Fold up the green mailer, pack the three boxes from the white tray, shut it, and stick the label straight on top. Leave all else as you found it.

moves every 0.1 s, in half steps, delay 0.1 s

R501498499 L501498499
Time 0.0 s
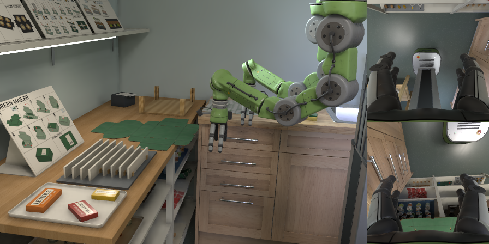C516 R584627720500600500477500403126t518426647i518574647m482574647r482426647e631580661 L538627624500600500523500597126t518574647i518426647m482426647r482574647e594579573

E510502
E536506
E569511
R501498496 E597515
L502500496 E608517
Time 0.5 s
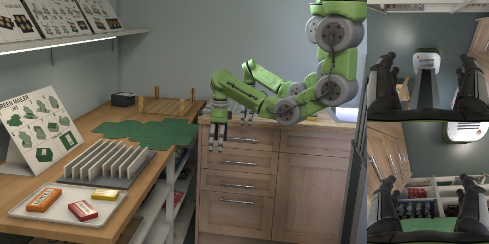C516 R584627720500600500477500403126t518426647i518574647m482574647r482426647e631580661 L538627624500600500523500597126t518574647i518426647m482426647r482574647e594579573

E598515
E568511
hold
hold
hold
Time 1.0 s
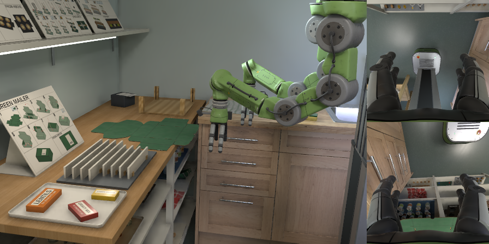C516 R584627720500600500477500403126t518426647i518574647m482574647r482426647e631580661 L538627624500600500523500597126t518574647i518426647m482426647r482574647e594579573

hold
L501498498
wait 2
B502497500
B506491500
B510482501
B515474501
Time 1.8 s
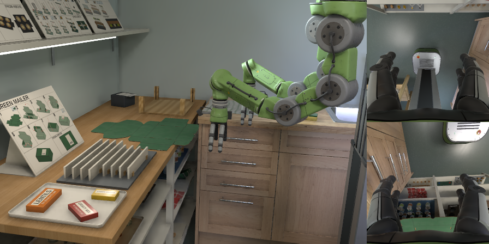C516 R584626721500600500477500403126t518426647i518574647m482574647r482426647e630580662 L538626625500600500523500597126t518574647i518426647m482426647r482574647e594579574

B520467501
B525460501
B528454501
B531449501
B533445502
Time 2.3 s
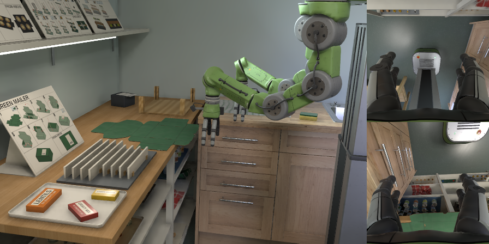C516 R576627744500600500477500403126t518426647i518574647m482574647r482426647e621580688 L530627648500600500523500597126t518574647i518426647m482426647r482574647e585579600

B535441502
B536439502
B537439502
B537439502
B536441502
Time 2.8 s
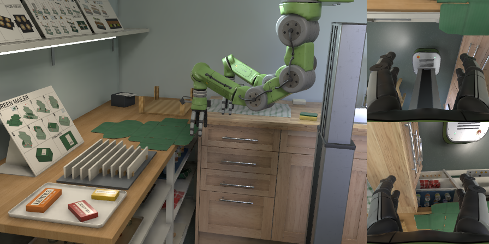C516 R565627775500600500478500403126t518426647i518574647m482574647r482426647e612580716 L520627678500600500522500597126t518574647i518426647m482426647r482574647e577579628

B534442501
B532446501
B529451501
B526457502
B523463501
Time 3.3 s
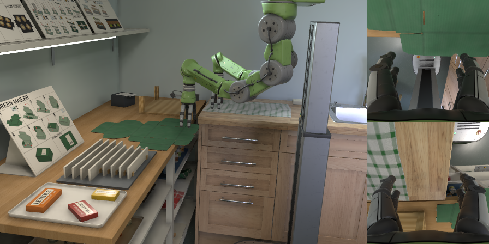C516 R554627807500600500478500402126t518426647i518574647m482574647r482426647e601580748 L510627710500600500522500598126t518574647i518426647m482426647r482574647e567579659

B519469501
B514477501
B508486501
B504494500
hold
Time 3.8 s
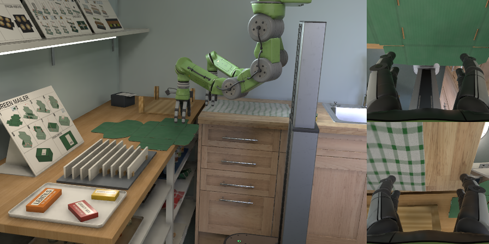C516 R547627823500600499479500402126t518426647i518574647m482574647r482426647e596580764 L504627726500600499521500598126t518574647i518426647m482426647r482574647e561579675

hold
hold
hold
hold
hold
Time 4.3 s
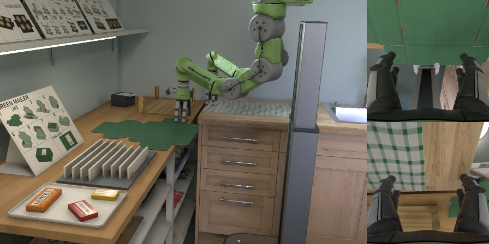C516 R548626822500600500479500402126t518426647i518574647m482574647r482426647e595580764 L504627725500600500521500598126t518574647i518426647m482426647r482574647e561579676

hold
hold
hold
R469490458501500504500t500505500i500495500m500495500r500505500 L475498479500462500500t500495500i500505500m500505500r500495500
R436482420502500508500t500510500i500490500m500490500r500510500 L447496462500424500500t500489500i500511500m500511500r500489500
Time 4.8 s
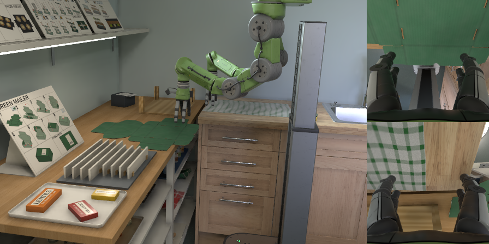C516 R547626822500600500478500402126t518426647i518574647m482574647r482426647e596580763 L504627725500600500520500598126t518574647i518426647m482426647r482574647e560579676

R419480399502500508500t500512500i500489500m500489500r500511500 L433496453500406500500t500488500i500512500m500512500r500488500
R417480399502500510500t500510500i500489500m500489500r500511500 L433496453500404502500t500490500i500511500m500511500r500489500
R412482404502498510500t500507500i500489500m500489500r500511500 L435496454500404502500t500493500i500511500m500511500r500489500
R408484413500498510500t500505500i500489500m500489500r500511500 L437494454498406502500t500495500i500511500m500511500r500489500
R400492431501500512500t500505500i500489500m500489500r500511500 L437498454498406500500t500495500i500511500m500511500r500489500
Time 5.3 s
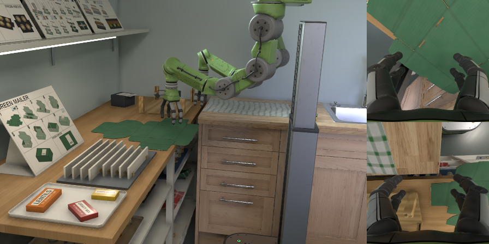C516 R525622798493600503479501402098t518442647i518556647m482556647r482444647e592582759 L486626714500600500439500580098t518558647i518444647m482444647r482556647e550579675

R387502450501500514500t500506500i500489500m500489500r500511500 L438500456500406502500t500494500i500511500m500511500r500489500
R379512479501500512500t500507500i500489500m500489500r500511500 L438502456505406503500t500493500i500511500m500511500r500489500
R378520503501498512500t500508500i500489500m500489500r500511500 L439504456507406505500t500492500i500511500m500511500r500489500
R380526523503498514500t500509500i500489500m500489500r500511500 L442506457510406508500t500491500i500512500m500512500r500488500
R383530537503500514500t500509500i500495500m500495500r500505500 L446508458512406510500t500491500i500505500m500505500r500495500
